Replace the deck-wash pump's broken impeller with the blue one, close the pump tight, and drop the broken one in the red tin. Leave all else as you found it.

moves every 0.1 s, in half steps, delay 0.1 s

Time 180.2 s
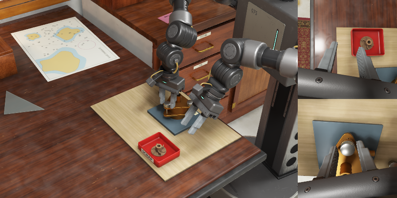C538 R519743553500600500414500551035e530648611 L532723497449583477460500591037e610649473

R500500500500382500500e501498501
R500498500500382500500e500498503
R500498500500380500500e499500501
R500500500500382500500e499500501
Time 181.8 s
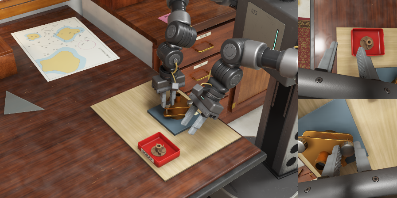C538 R519743553500600500405500469025e527652612 L532723496449583477460500591037e610649473

R500500503500620500500e490520502
R501500501500620500500e494514500
R501500501500618500500e497506500
R503500503499618499500e500498500
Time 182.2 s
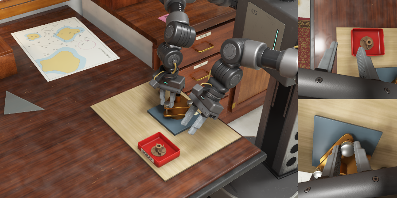C538 R519743553499600500416499554025e524657612 L532723497449583477460500591037e610649473

R503500503499620499500e499500501
R503500503500620497500e499502501
R504500501500616497500e500500500
R503500500500616500500e500500500
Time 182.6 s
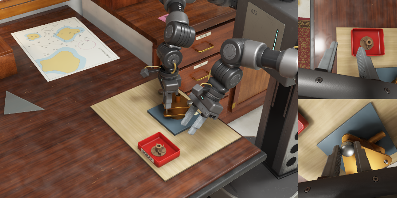C538 R519743553500600500489500599025e524657612 L532723497449583477460500591037e610650473

R503500500500620500500e500500500
R503500500500618500500e501496501
R503500500499618499500e500498500
R503500500499618499500e497504500
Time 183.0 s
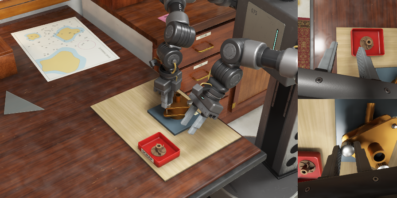C538 R519743553500600500570500571025e524656612 L532723497449583477460500591037e610649473

R503500500500620500500e500500500
R501500499500620500500e500502500
R501500499500618500500e499504501
R501500499500620500500e500500500
